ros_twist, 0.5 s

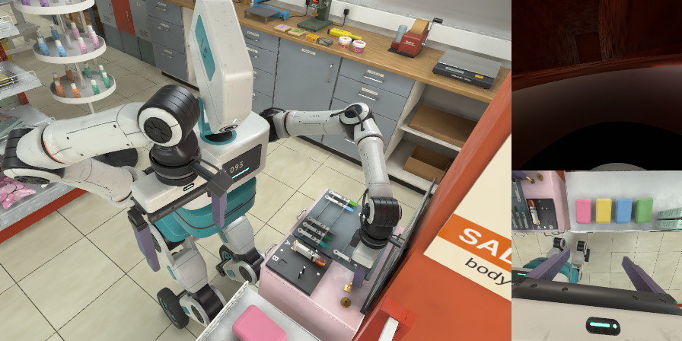R 336 -285 307, 0 0 -100, 0 -100 0, 128. L 556 88 14, 9 2 -100, 16 -99 0, 25. Base. Camera 645 -452 785, -51 54 -67, 69 72 6

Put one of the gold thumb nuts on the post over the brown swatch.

right_twist: {linear: {x: 0.000, y: 0.000, z: 0.000}, angular: {x: 0.00, y: 0.00, z: 0.00}}
right_gripper: {position: 0.128}
left_twist: {linear: {x: -0.035, y: -0.011, z: 0.091}, angular: {x: 0.00, y: 0.00, z: 0.00}}
left_gripper: {position: 0.000}
cmd_vel: {linear: {x: 0.000, y: 0.000}, angular: {z: 0.000}}
